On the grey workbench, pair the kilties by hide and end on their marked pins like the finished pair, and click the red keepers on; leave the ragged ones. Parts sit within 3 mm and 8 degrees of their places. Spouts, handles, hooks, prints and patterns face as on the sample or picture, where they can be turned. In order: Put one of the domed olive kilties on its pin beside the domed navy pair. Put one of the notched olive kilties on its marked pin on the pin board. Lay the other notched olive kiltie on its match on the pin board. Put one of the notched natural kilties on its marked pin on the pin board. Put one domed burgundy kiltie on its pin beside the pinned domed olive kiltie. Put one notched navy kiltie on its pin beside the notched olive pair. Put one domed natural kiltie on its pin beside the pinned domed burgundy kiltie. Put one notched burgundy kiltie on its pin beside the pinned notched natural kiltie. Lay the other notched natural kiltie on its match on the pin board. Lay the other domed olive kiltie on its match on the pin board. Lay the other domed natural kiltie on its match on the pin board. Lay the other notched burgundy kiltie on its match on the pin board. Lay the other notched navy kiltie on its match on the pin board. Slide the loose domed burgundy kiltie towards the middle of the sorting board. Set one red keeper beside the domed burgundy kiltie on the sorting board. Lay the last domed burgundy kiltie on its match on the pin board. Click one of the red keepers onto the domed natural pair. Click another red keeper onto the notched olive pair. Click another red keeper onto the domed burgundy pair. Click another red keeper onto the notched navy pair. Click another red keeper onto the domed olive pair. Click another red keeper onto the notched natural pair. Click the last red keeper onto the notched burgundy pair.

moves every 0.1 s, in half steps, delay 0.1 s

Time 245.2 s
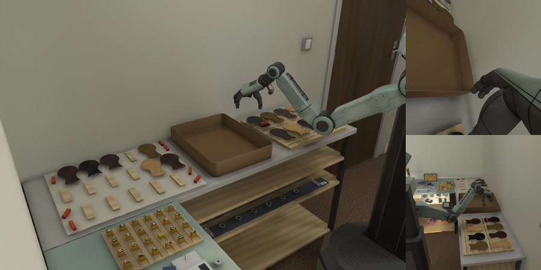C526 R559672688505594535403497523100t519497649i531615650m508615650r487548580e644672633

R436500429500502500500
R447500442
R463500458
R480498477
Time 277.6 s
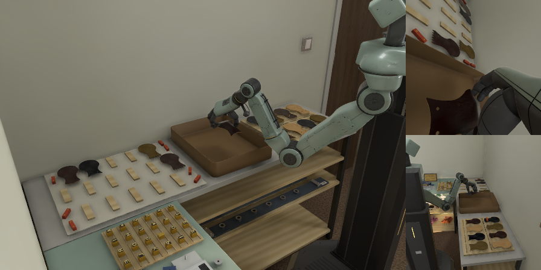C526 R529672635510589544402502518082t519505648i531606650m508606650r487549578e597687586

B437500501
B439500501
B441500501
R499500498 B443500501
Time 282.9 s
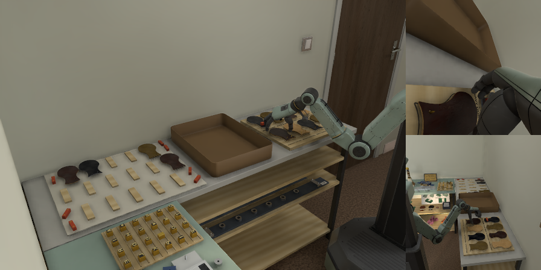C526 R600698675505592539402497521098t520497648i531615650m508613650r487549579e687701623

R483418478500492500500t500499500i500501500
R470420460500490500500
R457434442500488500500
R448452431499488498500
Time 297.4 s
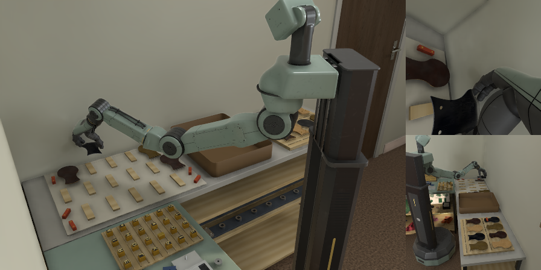C526 R374680607510592539405497530083t519505649i530608650m508607650r487548577e474650549

R586466542502516496500i501499500r500500501
R590480543502516496500
R592488545500516494500
R592496545500516494500
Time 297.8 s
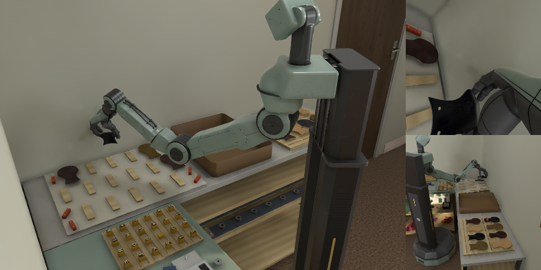C526 R393673617516591538409498541084t519505648i531609650m508607650r487549578e480659552

R595500545500516494500i499498500
R595502545500516494500
R593500544500516494500
R593502544500516494500
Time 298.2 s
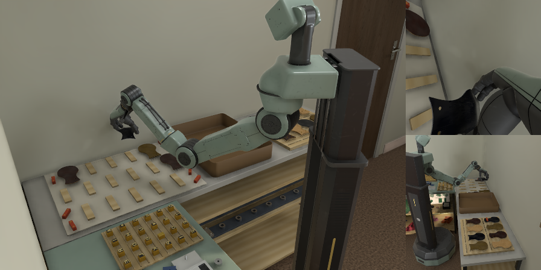C526 R414672627522590537414500551084t519505648i531609650m508607650r487549578e488667557

R593502546500516494500
R593502546500516494500
R592502545500516494500
R590500543502514496500
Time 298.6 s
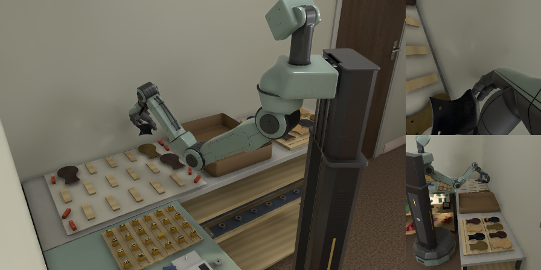C526 R434672636529589534421502561084t519505648i531609650m508607650r487549578e496672562

R588500540502514496500
R571500534499512496500
R552502526499510496500
R527502513
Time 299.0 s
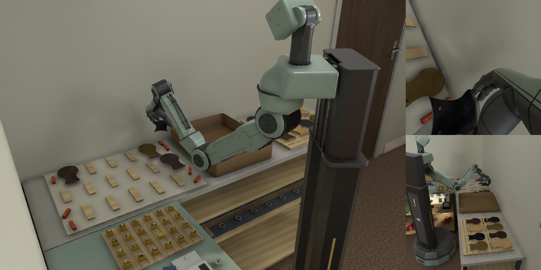C526 R451672644533589532426504568084t519505648i531609650m508607650r487549578e503676566

hold
R500498500
hold
hold
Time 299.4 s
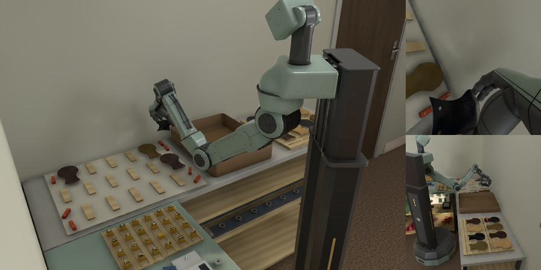C526 R454672646535588531428505569084t519505648i531609650m508607650r487549578e504676567

B500500505
B500500514
B500500525
R497500497 B500500534
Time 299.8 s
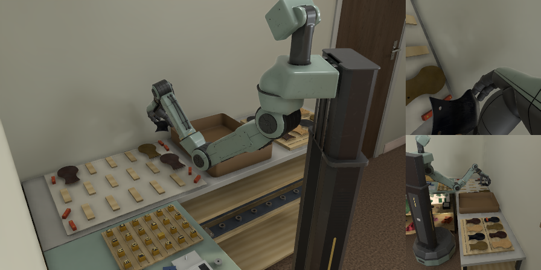C526 R452672644535588531427505568084t519505648i531609650m508607650r487549578e503676566

R497500497 B500500543
B500500549
R500498497 B500500555
R500498497 B500500559
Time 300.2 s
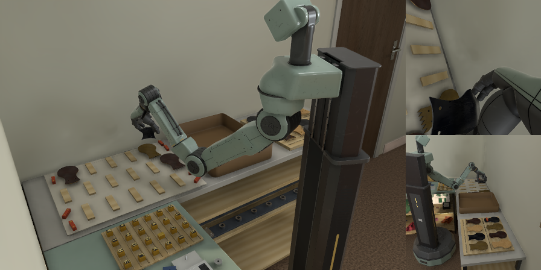C526 R434672623530588536418505556084t519505648i531609650m508607650r487549578e497676555

B500500562
R499500498 B500500562
B500500561
B500500558
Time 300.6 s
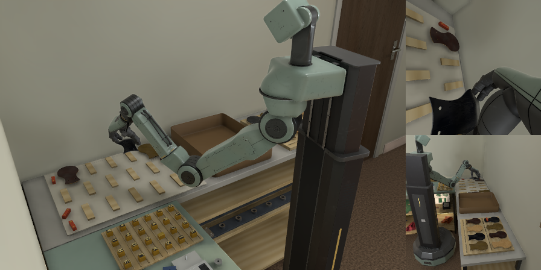C526 R415672592522588541408505540084t519505648i531609650m508607650r487549578e491676539

B500500555
B500500549
B500500542
R501500502 B500500533
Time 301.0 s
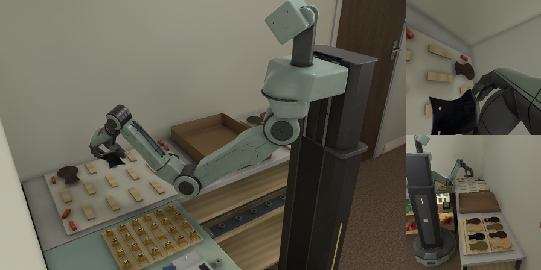C526 R404672564515588545403505524084t519505648i531609650m508607650r487549578e488676523

B500500524
R501500504498500501500 B500500514
hold
B498500500
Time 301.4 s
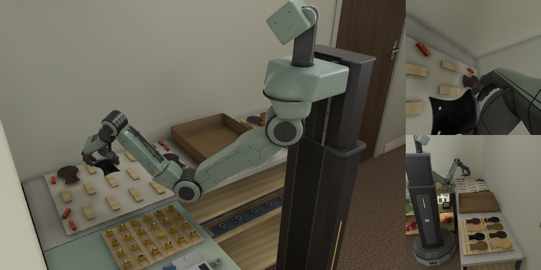C526 R402672553512588545402504518084t519505648i531609650m508607650r487549578e487676515

B494500499
B490500499
B487500499
B484500500
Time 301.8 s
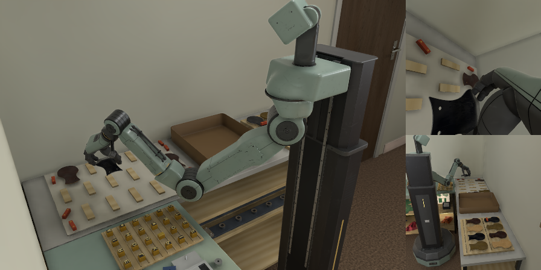C526 R404672555512589545402504518084t519505648i531609650m508607650r487549578e489676517

B481500500
B477500500
B473500500
B470500500
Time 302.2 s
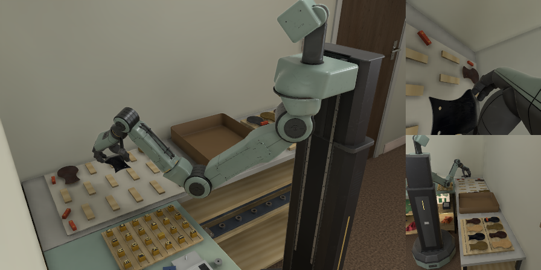C526 R411672559512589545402504518084t519505648i531609650m508607650r487549578e496676521

B468500500
B465500500
B462500501
B459500501
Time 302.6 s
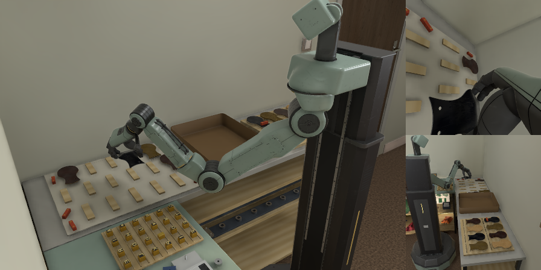C526 R423672567512589545402504518084t519505648i531609650m508607650r487549578e509676529

B456500500
B453500500
B450500500
B448500500
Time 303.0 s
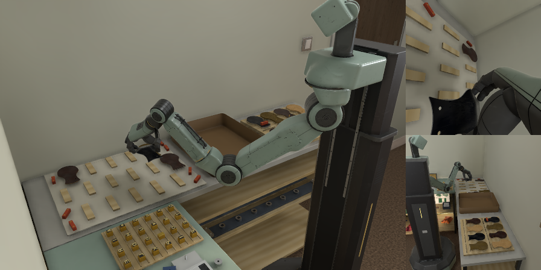C526 R439672577512589545402504518084t519505648i531609650m508607650r487549578e525676539

B447500500
B445500500
B442500500
B440500500
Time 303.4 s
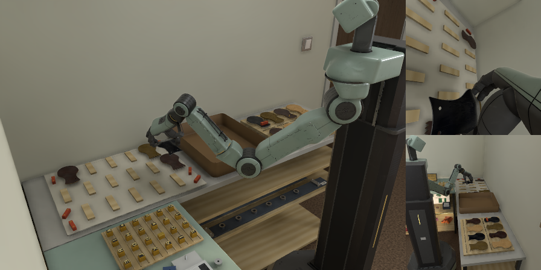C526 R460672590512589545402504518084t519505648i531609650m508607650r487549578e545676552

B439500501
B438500501
R500500500 B437500500
B436500500
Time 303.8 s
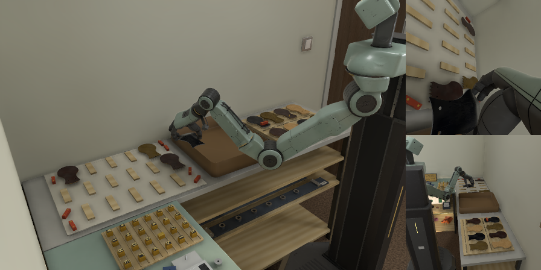C526 R483672604512589545402504518084t519505648i531609650m508607650r487549578e568676567

B435500500
B434500500
B434500500
B434500500
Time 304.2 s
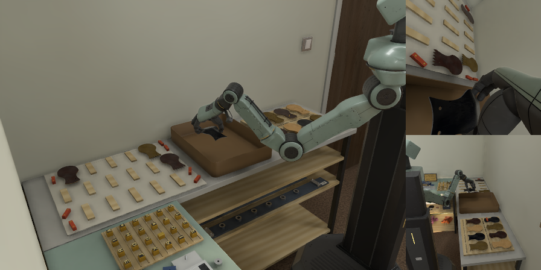C526 R507672620512589545402504518084t519505648i531609650m508607650r487549578e593676582

B434500501
B433500501
B434500500
B434500500
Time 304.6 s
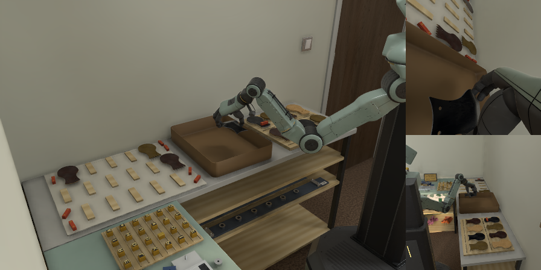C526 R536672638512589545402504518084t519505648i531609650m508607650r487549578e618676598

B435500500
B436500500
B437500500
B438500500
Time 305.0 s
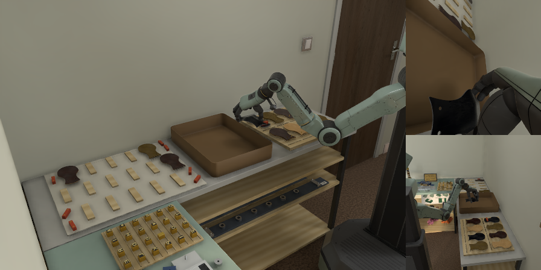C526 R557672651512589545402504518084t519505648i531609650m508607650r487549578e643676614

B439500500
B441500501
B443500501
B444500500
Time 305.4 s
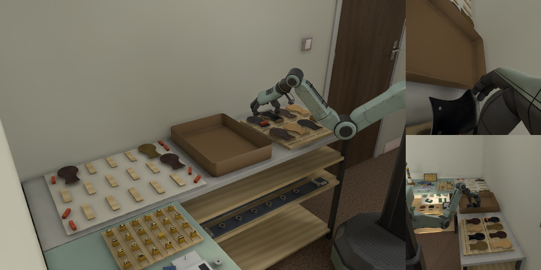C526 R580672666512589545402504518084t519505648i531609650m508607650r487549578e666676628

B446500500
B449500500
B451500500
B453500500
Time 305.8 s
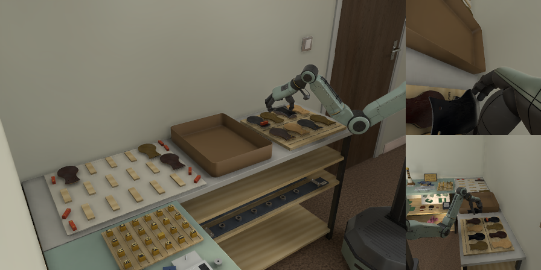C526 R603672680512589545402504517084t519505648i531609650m508607650r487549578e686676641

B456500500
B459500500
B462500500
B464500501
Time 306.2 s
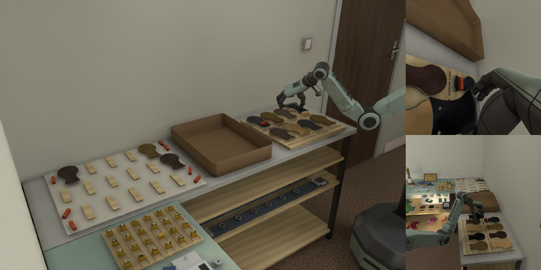C526 R618672689512589545402504517084t519505648i531609650m508607650r487549578e703676652

B467500501
B470500500
B474500500
B477500500
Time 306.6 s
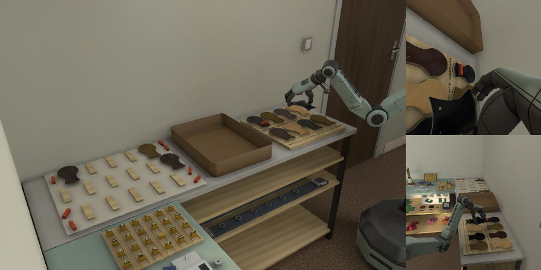C526 R632672698512589545402504517084t519505648i531609650m508607650r487549578e716676660

B481500500
B484500500
B487500500
B490500500
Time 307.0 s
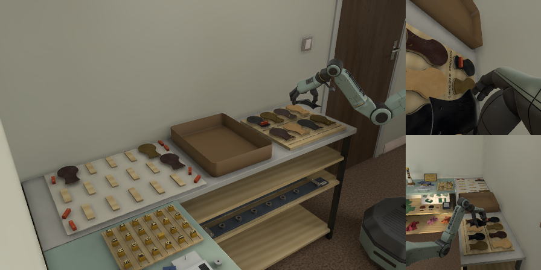C526 R638672702512589545402504517084t519505648i531609650m508607650r487549578e723676665

B494500500
hold
hold
hold
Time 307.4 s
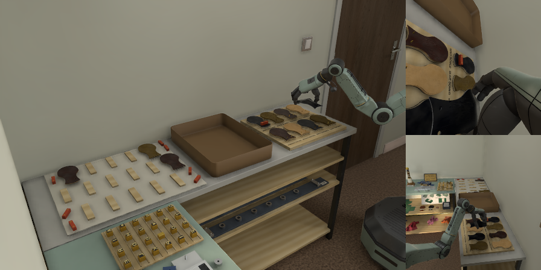C526 R640672704512589545402504517084t519505648i531609650m508607650r487549578e726676666

hold
hold
R513516497
R524536495503502500500
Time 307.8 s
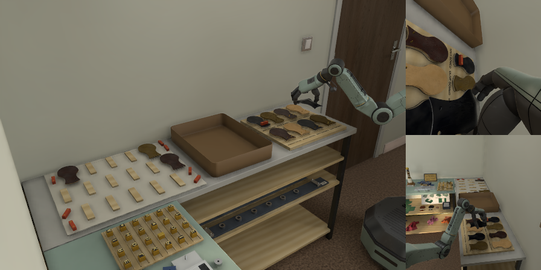C526 R640673703512589545402504517084t519505648i531609650m508607650r487549578e726676666

R522560494504504502500
R515576495504504502500
R507580496504502502500
R502574499504502502500
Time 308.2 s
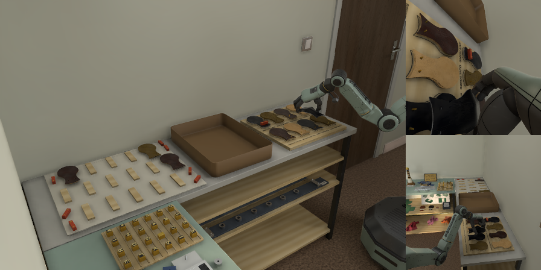C526 R645687703512587547402503520084t519505648i531609650m508607650r487549578e734685664

R500558500
R502538499
R502518499
hold
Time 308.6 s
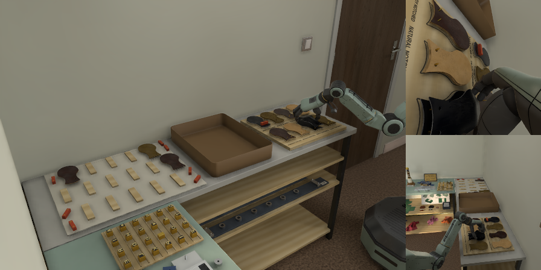C526 R645698702512587548402502521084t519505648i531609650m508607650r487549578e740691662

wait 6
R502502499
R503504500
R503506500
R500510500
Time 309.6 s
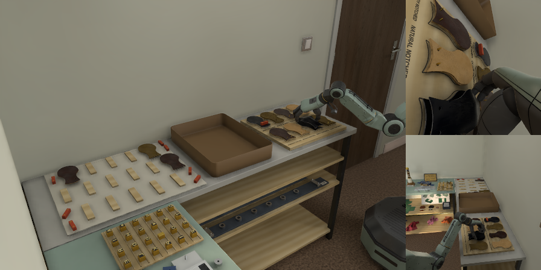C526 R645699702512587548402502520084t519505648i531609650m508607650r487549578e741691662

R500512500
R500510500
R500506500500502500500
hold
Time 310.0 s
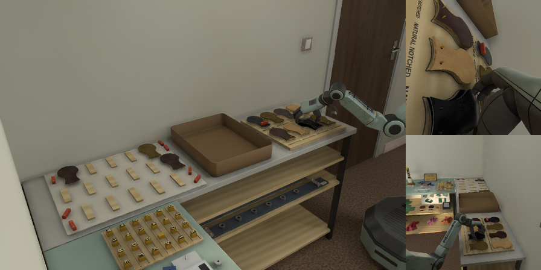C526 R645701702512587548402502520084t519505648i531609650m508607650r487549578e742692662

hold
R500502503494500505500i500499500
R500504506488498508500t500501500
R498504507487498509500t500499500i500501500
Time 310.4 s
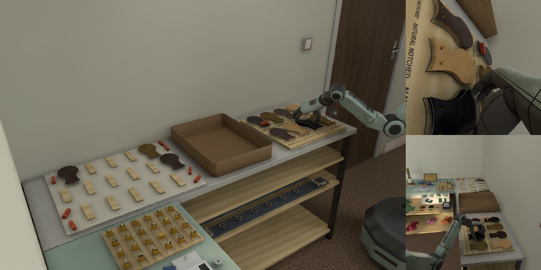C526 R645701702511588546402501521084t519505648i530609649m508607650r487549578e742692662

R498504507487500509500m500501500
R498500504492500507500t500499500i500501500m500502500
R500494500i500501500m500502500
R500482500t500498500i500503500m500504500
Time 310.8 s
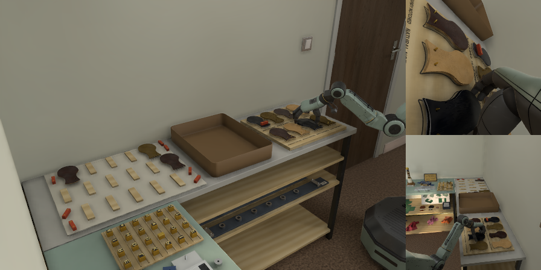C526 R644702703505592539402496521089t519502648i531611649m508608650r487549578e744693665

R500466500t500502501i500497501m500498500r500500502
R500444500i500497500m500493500
R500426500t500501500i500498500m500490500
R500412500t500499500m500489500
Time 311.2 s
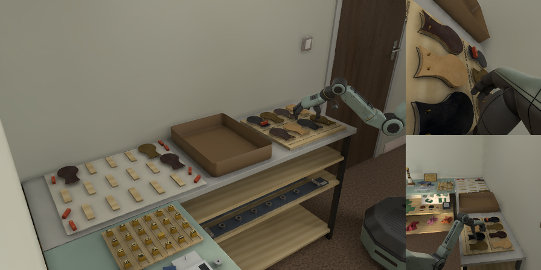C526 R644695703504592539402496520087t519502649i531610650m508607650r487548580e741691665

R500408500t500503500i500497500m500501500r500500499
R500422500t500501500m501500500r500500499
R500442500t500504500i500494500m500497500r500499500
R500470500t500506500i500494500m500495500r500500501
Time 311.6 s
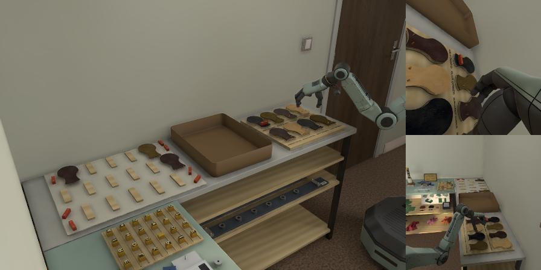C526 R644677703504592539402496520082t519504649i531608650m508601650r487549579e732683667

R500490500t500509500i500494500
Rt500510500i500494500
Rt500504500i500494500
Rt500503500
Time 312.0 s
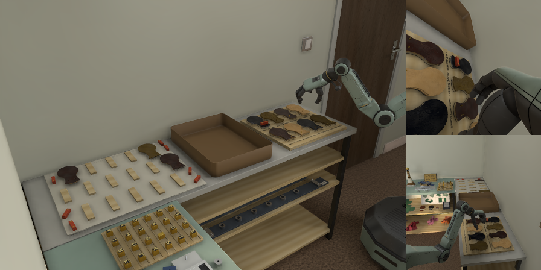C526 R644672703504592539402496520067t519513649i531600650m508597650r487548580e730681668

Ri500499501m500498500r500500499
R500496500t500500499i500500501m500499500
R500484500t500501500i500499500e500484500
R500468500i500499500m500501500e501466502
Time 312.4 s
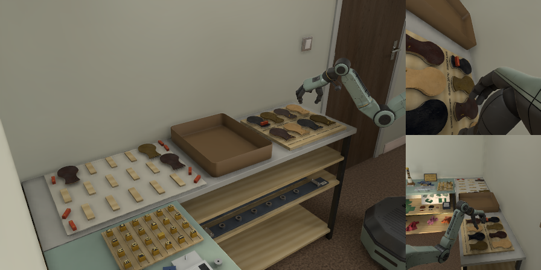C526 R644671703505592539402496520062t520515649i531597650m508595650r487548579e730680668

R502456499e498456501
R502448499e494454502
R500454500e496458501
R500462500e500462500
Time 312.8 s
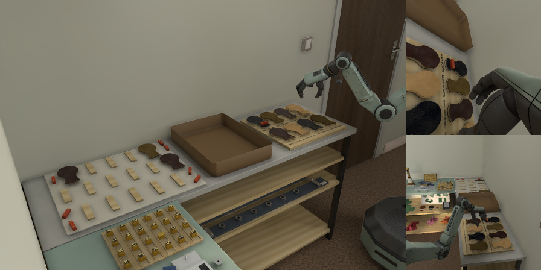C526 R644662703504592539402496520061t520516649i531596650m508596650r487548579e729672668

R500464500e501462502
R500464500e501462502
R500472500e506466500
Re507480499
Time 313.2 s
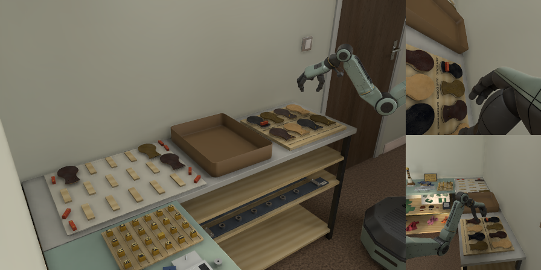C526 R644653703504592539402496520061t520516649i531596650m508596650r487548579e729663668

R500498500
hold
hold
hold
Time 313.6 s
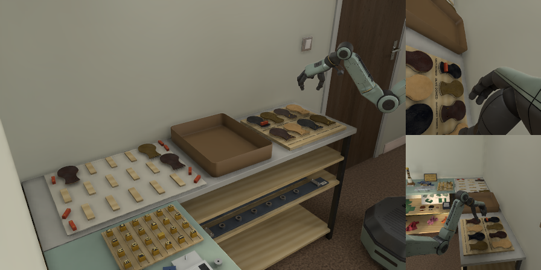C526 R644652703505592539402496520061t520516649i531596650m508596650r487548579e730661668

hold
B502500500
B505500500
B508500500
